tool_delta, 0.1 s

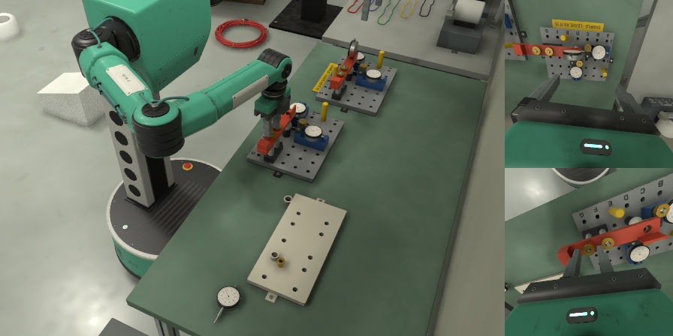R 53 890 1051, 0 100 0, 58 0 82, 32. L 392 755 1499, 0 100 0, 53 0 85, 110. Base. Camera 1028, 0 71 71, 100 0 0

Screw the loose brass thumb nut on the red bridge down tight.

R500499500500500446500 L500500500 B500500500
